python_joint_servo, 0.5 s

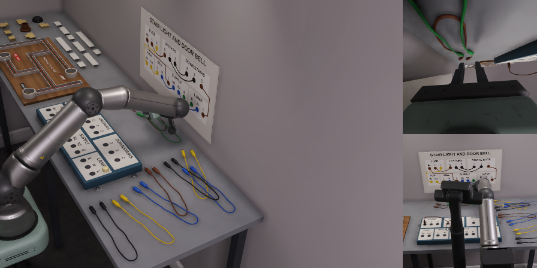R joints -2 45 -6 69 61 86 65, 658 176 57, -10 84 -53, -99 -12 0, 26. Torso joints 345. Base. Camera -153 -1265 1168, 49 64 -59, 83 -55 9
arm.servo_j([-0.037, 0.788, -0.098, 1.201, 1.066, 1.497, 1.130])
arm.gripper.move(0.026)
torso.move(0.345)
base.move(0.000, 0.000, 0.000)

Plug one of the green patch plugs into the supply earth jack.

arm.servo_j([-0.059, 0.783, -0.091, 1.236, 1.075, 1.452, 1.122])
